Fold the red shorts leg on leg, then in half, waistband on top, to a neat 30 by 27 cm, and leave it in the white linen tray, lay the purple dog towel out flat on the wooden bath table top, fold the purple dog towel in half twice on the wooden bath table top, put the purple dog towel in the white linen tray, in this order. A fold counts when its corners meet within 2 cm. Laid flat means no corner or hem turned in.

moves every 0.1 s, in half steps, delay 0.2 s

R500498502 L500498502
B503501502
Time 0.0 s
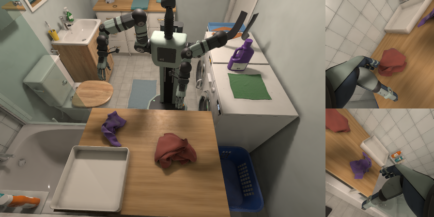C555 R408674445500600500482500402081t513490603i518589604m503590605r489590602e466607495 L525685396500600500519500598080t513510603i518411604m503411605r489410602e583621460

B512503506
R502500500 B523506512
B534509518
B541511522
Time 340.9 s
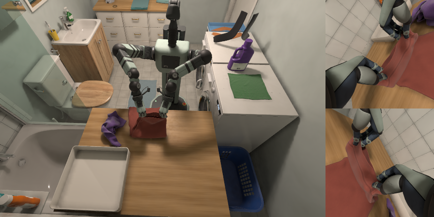C555 R469712389501600495531495405000t515535604i518546606m504540605r489539602e430650476 L501713388498600495538505592000t514465604i518456606m504462604r489461602e566645452

hold
hold
hold
hold
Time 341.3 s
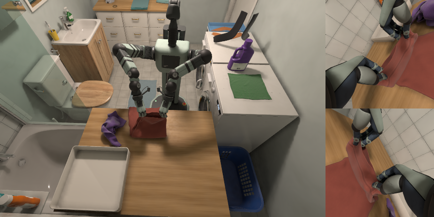C555 R469712389501600495531495405000t515535604i518546606m504540605r489539602e430650476 L501713388498600495538505592000t514465604i518456606m504462604r489461602e566645452

hold
R501500508498500498500 L501500508496500501500
R500504516494500499500 L502504516494500503500
R500506526490500498500 L502506528491500505500
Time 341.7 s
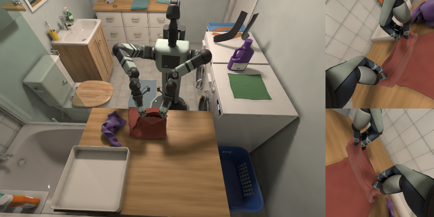C555 R470712389502600495531495405000t515535604i518547606m504540605r489539602e429650476 L501713388498600495538505592000t514465604i518456606m504462604r489461602e566645452

R501508534487500496500 L503508534487500506500
R502512538483500494500 L502512538485500506500
R500518540481500495500 L502518540483502507500
R500520542483498494500 L502520540481502507500
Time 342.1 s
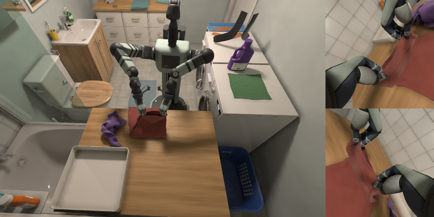C555 R469714395504599487530486406000t515535604i518547606m504540605r489539602e421651482 L501715393495599487537514592000t514465604i518455606m504462604r489461602e570643453

R502520542483498494500m501487492 L502522540483500509500
R502522540481500493500 L502522540483500509500
R502524538483500493500 L504524538483502507500
R501524536485500494500 L503524536485502506500
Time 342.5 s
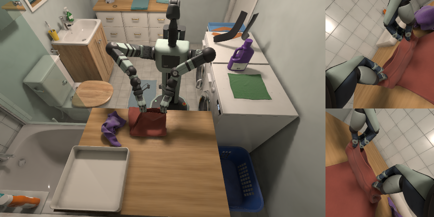C555 R469719403509596473530472409000t516536603i518547606m504540605r489539602e412657489 L501720402489596474536529589000t514465604i518455606m504462604r489461602e571643453

R501526534485500496500 L503526534487500506500
R503528534485500496500 L503530534487500506500
R503530532487500496500 L503532532487502506500e468524487
R503530532487498496500t504538473 L503532530487502506500e460528488
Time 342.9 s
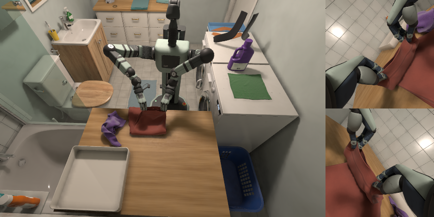C555 R469724409512592463528461412000t516536603i518547606m504540605r489539602e406662493 L501725408485592464536539585000t514465604i518455606m504462604r489461602e568644453

R503532530487498496500 L503532530487500506500e454532487
R502530526487500496500 L502530528488500504500e448534490
R501526522489500496500 L501528522490502503500e447532496
R503520518493500497500i497471484 L502522516492502503500e452526501
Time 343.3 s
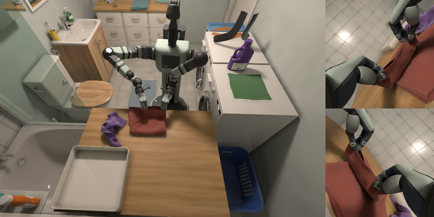C555 R469732416515587453527450418000t516536603i518547606m504540605r489539602e400675498 L501732415480587454534550580000t514465604i518455606m504462604r489461602e556651450

R504512512493500497500 L502514514494500503500e458518504
R503506508 L503506508e475508506
L503502504e492504501
hold
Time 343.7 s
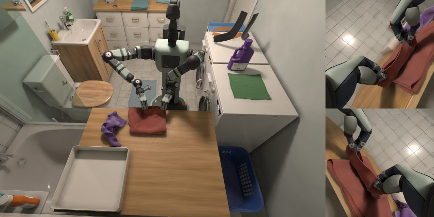C555 R469736419517584448526445420000t516536603i518548606m504540605r489539602e399680499 L501736417478584450534554577000t514464604i518455606m504462604r489461602e549655450

hold
hold
hold
R501502504 L501502508
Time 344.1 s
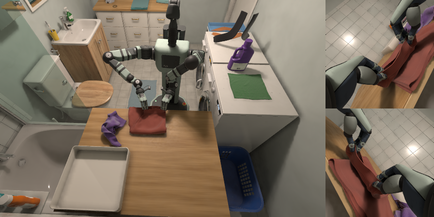C555 R469736419517583448526445421000t516536603i518547606m504540605r489539602e398681499 L501737418478584450534555577000t514464604i518455606m504462604r489461602e548655450

R501506508 L501508510e477504510
R502510512 L502512514e468504513
R502512516 L502512516e466508513
R504512516 L502516516e463512512
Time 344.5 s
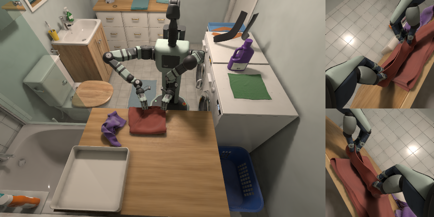C555 R469738420517584448526445421000t516536603i518547606m504540605r489539602e398682499 L501738419478584450534555577000t514464604i518455606m504462604r489461602e543656452

R504512514 L502516516e464514514
R502510512 L502512514e466510515
R501508510 L501508510e474506514
R503504508
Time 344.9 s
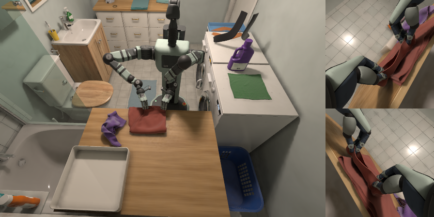C555 R469741423517583448526445421000t516536603i518547606m504540605r489539602e398685500 L501742422478584450534555577000t514464604i518455606m504462604r489461602e535658455

L503500504
hold
L503500504
hold
hold
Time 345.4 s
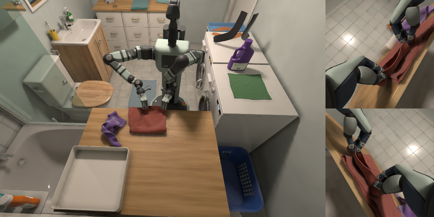C555 R469741423517583448526445421000t516536603i518547606m504540605r489539602e398685500 L501742422478584450534555577000t514464604i518455606m504462604r489461602e533658456

Rt504537474i497472484 Lt505460472
Rt501527484i498480490m501494496r500504501 Lt503470482i498519490m500503497r500496501
Rt498505497i499496497m500507499r499511501 Lt500494496i499501498m500490501r499489501
Rt497488501i500508499m499516501r499519502 Lt498512500i499489499m500482502r499481502
Rt496484501i500509499m499516500r500515500 Lt499516501i500488499m500482502r500486500
Rt497482501i500510499m499514500r501508499 Lt499517501i500488499m501485501r501491499
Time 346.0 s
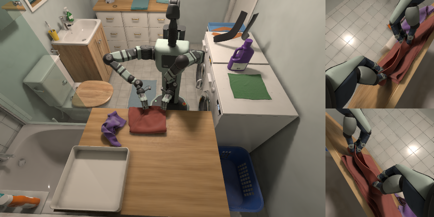C555 R469741423517583448526445421000t515535603i518550605m504547605r489549603e398685500 L501742422478584450534555577000t514465603i518452605m503454604r488452603e533658456

Rt499491501i500505500m500505500r501503499 Lt500508500i500495500m500495500
Rt500498500i500501500m500501500 Lt500502500
Rm500498500 Lt500499500i500501501
Lm500501500
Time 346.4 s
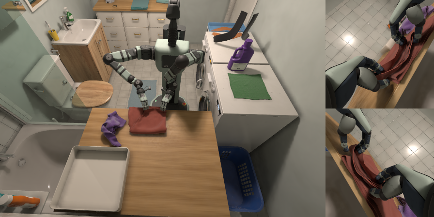C555 R469741424517583448526445421024t513521604i518557605m503557605r489557602e398685500 L501742422478584450534555577024t513479604i517442606m503442605r489443602e533658456

Rt500501500m500499500 Li500501500
Rt500506499i500498500r500497500
Rt501514497i499494499m500497499r500496500
Rt502520493i499490497m500495498r500496500
Rt501513496i500493498m500496499r500496500
Rt500503500i500498500
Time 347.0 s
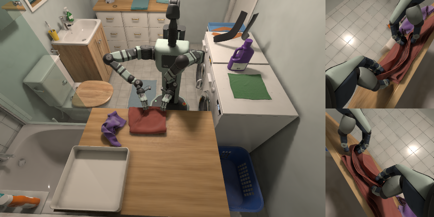C555 R469741424517583448526445421008t514533602i517552604m503555604r489554602e398685500 L501742422478584450534555577023t513479604i517443605m503443605r489443602e533658456

Rt499496502i500501501m500500501r500498500
Rt499495502r500497500
Rm500500501
Rt500496502i500501501
Rt500497501
Rr500499500
Rr500498500
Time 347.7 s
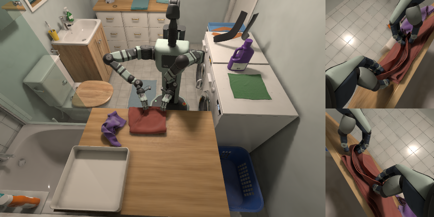C555 R469741424517583448526445421011t513529604i517552605m503553605r489549602e398685500 L501742422478584450534555577023t513479604i517443605m503443605r489443602e533658456

hold
R503498506502500502500t500499501 L503498508504502499500
R504496512507498503500 L504498512508502497500
R505494517511496504500 L505496517511502494500
R503492522515496506500 L503492522517504491500
R503490522517494507500m500499500 L504488524521508489500
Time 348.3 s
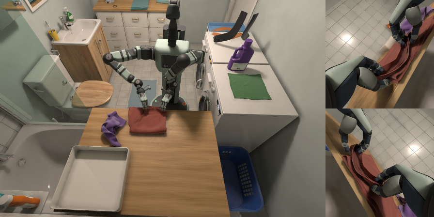C555 R469741425517585450527447419012t513528604i517552605m503553605r489548602e398684501 L501742423479585452535552578023t513479604i517443605m503443605r489443602e536656456

R503486522519494507500r500499500 L506486523521514489500
R501484520519492507500e503460508 L505484521521516489500
R499482518520490509500t500496500i500502500m500503500r500508500e507460505 L507480519521518489500
R496480511515492508500t500494500i500505500m500505500e508464501 L508478511517518491500
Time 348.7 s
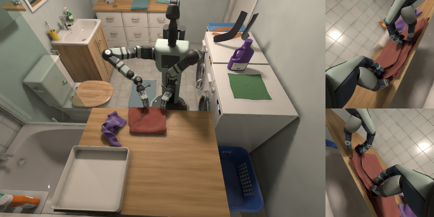C555 R470739430514592463533461414011t513528604i517552605m503552605r489547602e398674503 L502740428484593468545536582023t513479604i517443605m503443605r489443602e555646453

R497478505511496506500r500509500e508470499 L509478505511516492500
R496478501509498505500 L510478502507514495500
R494478501507498503500 L512476500505514495500
R492476499505496503500t500499500 L514472500504514497500
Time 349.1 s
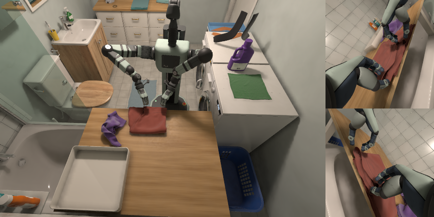C555 R469735432511596474539472412021t513523604i517556605m503556605r489556602e399668504 L503736431487597481557523579023t513479604i517443605m503443605r489443602e571643453

R491474497505496503500 L516472500504514497500
R491472497504498501500 L518472499504514497500
R489472496504498501500 L520470497504514497500
R487474494505498503500 L520472497503512495500
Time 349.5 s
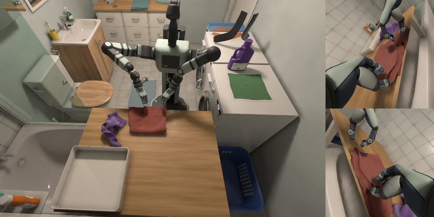C555 R466730432510597478542476412022t513522604i517557605m503557605r489557602e400664506 L506730431487598485565519573023t513479604i517443605m503443605r489443602e583642456

R489476494505498503500 L517474495503510495500
R493480495 L516480496504508497500
R495486497 L512484498
R498492498502500500500 L506492501500502500500
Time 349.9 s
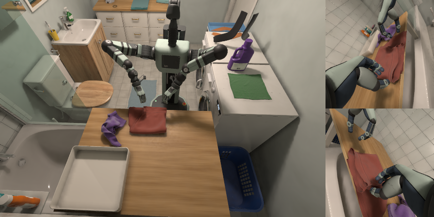C555 R464724430509598481543479412023t513522604i517557605m503557605r489557602e400662508 L510724429489599489572516567023t513479604i517443605m503443605r489443602e592641459

hold
R500498502
hold
hold
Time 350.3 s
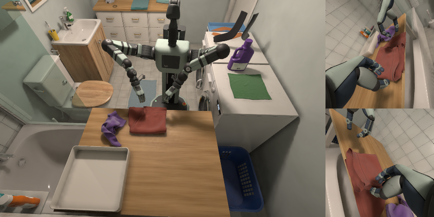C555 R463723430509598482543480412023t513522604i517557605m503557605r489557602e400661508 L511723429489599490573515566023t513479604i517443605m503443605r489443602e593641459

R505496491502502502500t500498500i500501500m500502500r500502500 L506496499
R507492477505506503500t500495500i500505500m500505500r500505500 L512492496500498500500
R512488462509510505500t500492500i500508500m500509500r500509500 L517488493500496500500
R515486449511514504500t500490500i500511500m500510500r500511500 L521486493500494500500
R515486439513518504500t500488500i500511500m500511500r500511500 L527482492500494500500
